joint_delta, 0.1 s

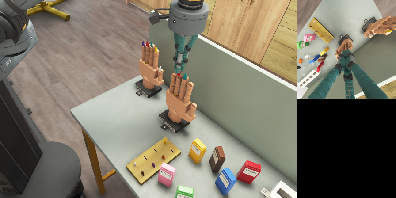R joints 16 -27 48 55 -27 91 -63, 675 46 254, 0 0 -100, -73 68 0, 3. Torso joints 829. Base. Camera 625 -529 682, -5 70 -71, 99 11 4

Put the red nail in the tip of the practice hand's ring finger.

R502497504503505489505497 B500500500
